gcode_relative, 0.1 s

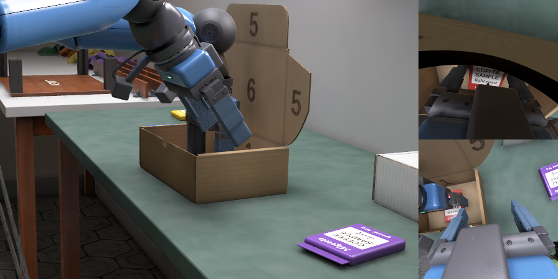R 403 -129 118, 57 4 -82, 5 -100 -1, 94. L 443 7 20, -1 0 -100, 4 -100 0, 90. Base. Camera 9 -995 300, 39 90 -21, 92 -39 2

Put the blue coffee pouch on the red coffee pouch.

T2 G91 G1 X0.2 Y0.0 Z11.2 A0.0 B0.0 C0.0 S90.1
